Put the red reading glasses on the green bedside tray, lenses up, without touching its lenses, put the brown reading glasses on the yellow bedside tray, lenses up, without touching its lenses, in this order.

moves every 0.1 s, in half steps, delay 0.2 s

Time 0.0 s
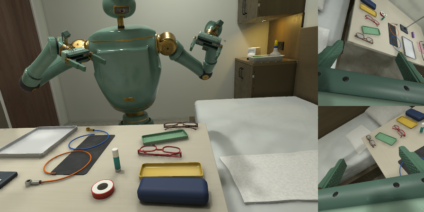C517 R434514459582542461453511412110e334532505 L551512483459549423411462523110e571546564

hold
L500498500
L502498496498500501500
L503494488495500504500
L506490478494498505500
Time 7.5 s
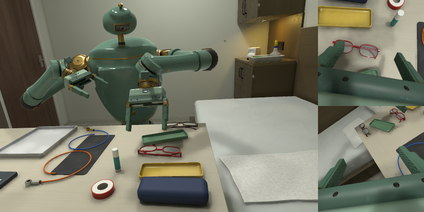C517 R434539455582544464453516413110e333554500 L485562388490581442403506525074e549519463

L502532499
L501520502
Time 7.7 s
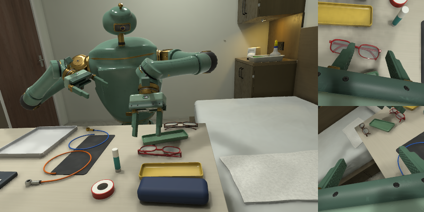C517 R433540455582544464453516413110e332554500 L485567387490581442403505525062e548521463

hold
L500502500
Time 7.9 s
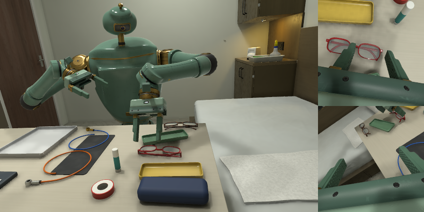C517 R433539455582544464453516413110e332554500 L486569387490581442403506524062e548523463

L500500500
hold
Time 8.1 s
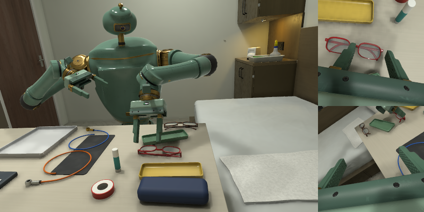C517 R433539455582544464453516413110e332554500 L486569387490581442403506525062e548523463

L500500503
L501506502497500500500
L504514502
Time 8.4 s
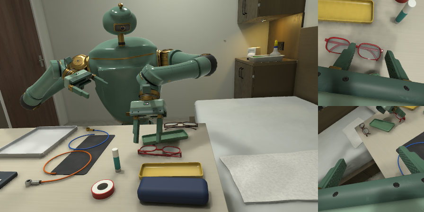C517 R433539455582544464453516413110e332554500 L485570387490581442403506525062e548523463

L504518502
L501516502
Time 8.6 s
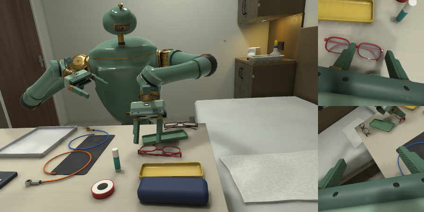C517 R433539455582544464453516413110e332554500 L486571387490580441403506524062e549524463

L500512500
L498508501
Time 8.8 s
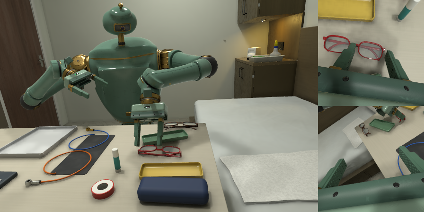C517 R433540455582544464453516413110e332554500 L486573387490580441403506524062e549525463

L500504503
L501500502
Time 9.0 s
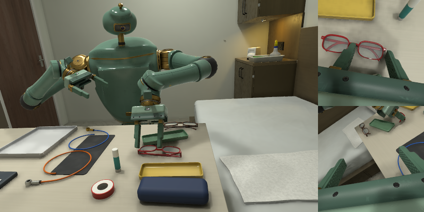C517 R433540455582544464453516413110e332554500 L486574387490580441403506524062e549526463

hold
L500500500500500500497
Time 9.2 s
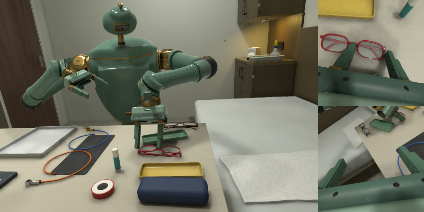C517 R433539455582544464453516413110e332554500 L486575387490580441403506524062e549526463

hold
hold
L501498502500500500497
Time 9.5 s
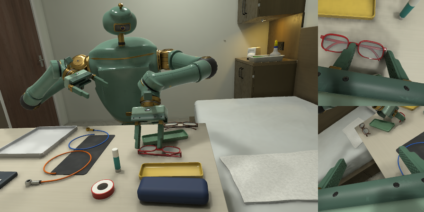C517 R433539455582544464453516413110e332554500 L486575387490580441403506524059e549526463

hold
L500498500500500500497
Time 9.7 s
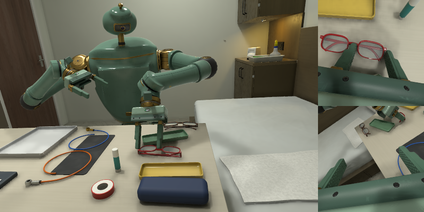C517 R433539455582544464453516413110e332554500 L486575387490580441403506524056e549526463

L498498501
L500498503499500498497
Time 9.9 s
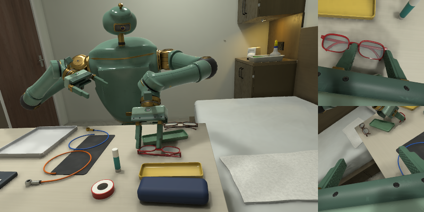C517 R433540455582544464453516413110e332554500 L486575387490580441403506524054e549526463

hold
L500498500
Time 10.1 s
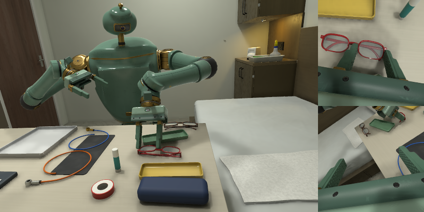C517 R433540455582544464453516413110e332554500 L486575387490580441403506524054e548526463

hold
hold
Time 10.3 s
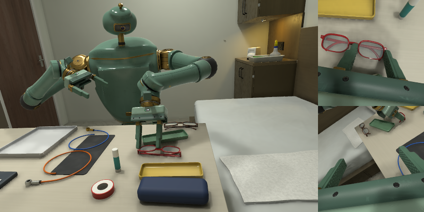C517 R433540455582544464453516413110e332554500 L486575387491580441403507524053e548526463

hold
L501478504
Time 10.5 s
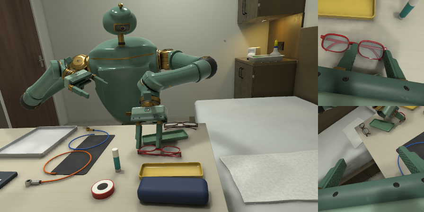C517 R433540455582544464453516413110e332554500 L486575387491580441403507524053e548526463

L502458509500496500500
L506448521500484500500
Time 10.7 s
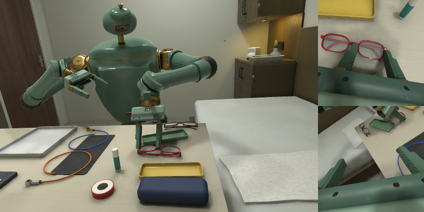C517 R433540455582544464453516413110e332554500 L486573387491580441403507524053e549525463

L511446537500472500500
L516460553500468500500
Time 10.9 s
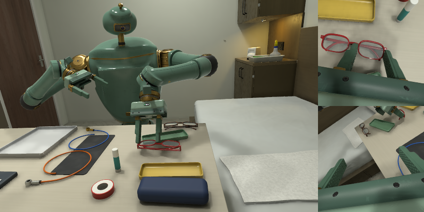C517 R433539455582544464453516413110e332554500 L486567389494580441402507519053e549522463

L518480565500466500500
L517506568500464500500e501468502
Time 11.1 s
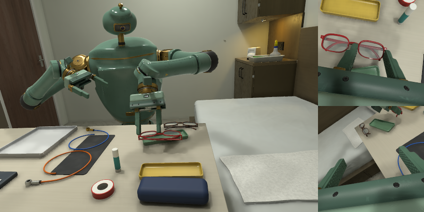C517 R433539455582544464453516413110e332554500 L488563395501580440400506507053e550518464

L515526562502466499500e493462498
L511530547502476499500e490470497
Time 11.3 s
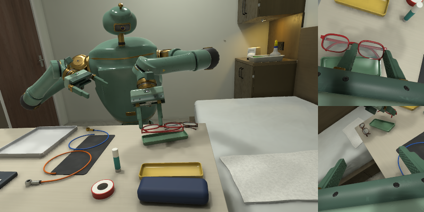C517 R434540455582544464453516413110e332554500 L490563403508580440400506494053e551515464

L508526527502486499500e490482497
L504516512502492499500e493492498
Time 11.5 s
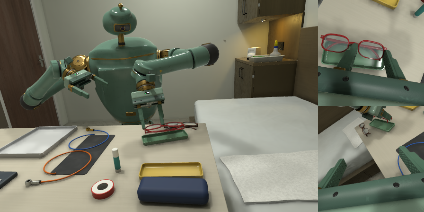C517 R433539455582544464453516413110e332554499 L491566408514580442401506484053e550511464

L501504504e496498498
Le500498500
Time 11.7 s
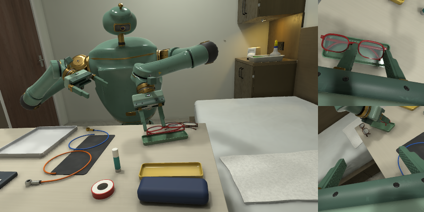C517 R434539455582544464453516413110e332554500 L491568409516580442402506481053e549510463

hold
L498500501
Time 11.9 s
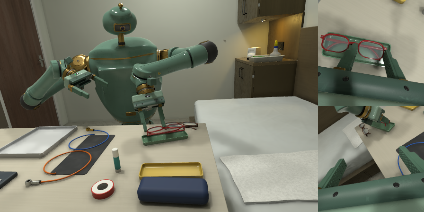C517 R433540455582544464453516413110e332554500 L491568409517580443402507481053e549510463

L496506501
L493512501e491498495
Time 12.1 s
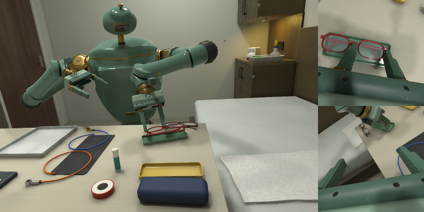C517 R433539455582544464453516413110e332554500 L491568409517580443402507481053e549510463

L496516501e492494496
L498516501e493498498
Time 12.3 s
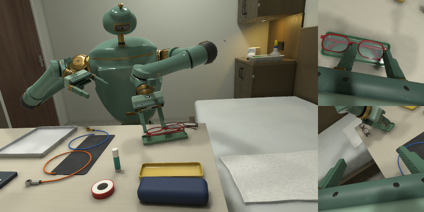C517 R433540455582544464453516413110e332554500 L490570409517580443402507481053e548510463

R501498502 L498514501e496502498
L501512502
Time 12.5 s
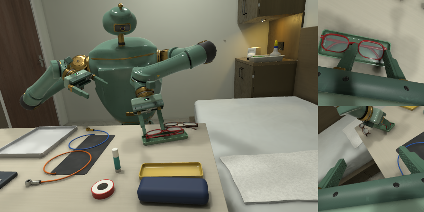C517 R433539455582544464453516413110e332554500 L490572409517580443402507481053e547510462

L501506502
hold
